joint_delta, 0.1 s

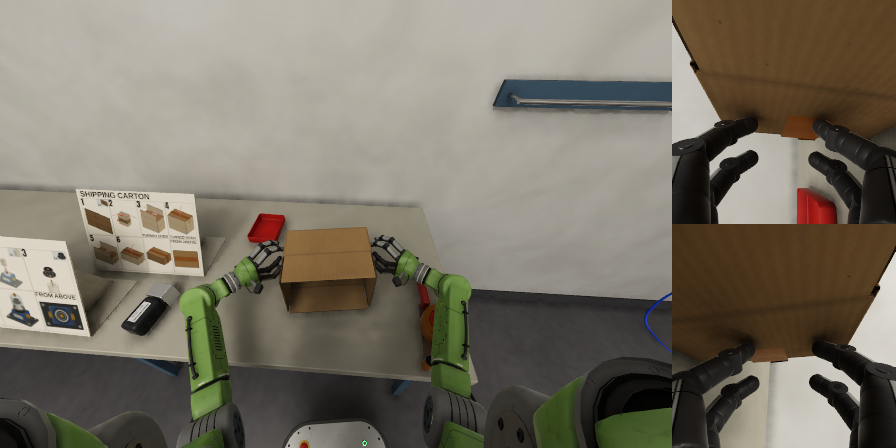R joints 24 -17 47 64 108 -86 -53, 591 -161 122, 67 74 -9, 14 -1 99, 52, tips 18 -34 146, 18 34 146, -18 33 146, -18 -33 146. L joints 23 -4 20 85 106 -87 -47, 591 157 120, 66 -74 -10, -14 0 -99, 50, tips 18 34 146, 18 -32 146, -18 -33 146, -18 33 146. Torso joints 722. Base. Head -3 44. Camera 115 -4 713, 72 -4 -70, -5 -100 0

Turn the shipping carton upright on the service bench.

R489487532510450496579497t501500500i500498501m500500500r500500500 L491494525514462487589501t501499500i500499501m500500500r500500500 B500500500
